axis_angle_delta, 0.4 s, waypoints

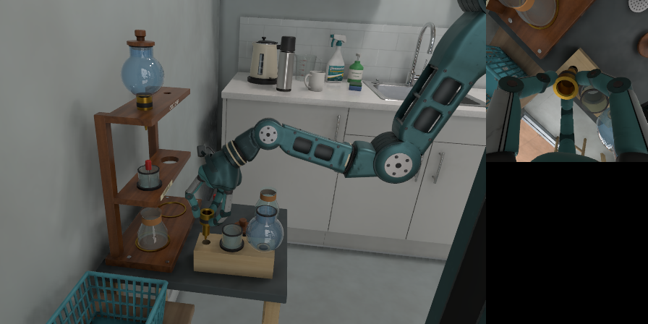R 573 -38 140, 26 -3 -97, -95 -18 -25, 28, tips 0 -23 152, 19 11 152, -19 11 152. Camera 493 678 588, 0 -92 -40, -100 -3 5

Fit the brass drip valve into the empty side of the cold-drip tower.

position: 0.1 0.0 0.5; rotation: 0.54 0.84 -0.03 0.1; gripper: 1.3; thumb: 0.0 1.1 -0.4; index: -1.5 -0.9 -0.8; middle: 1.6 -1.0 -0.9
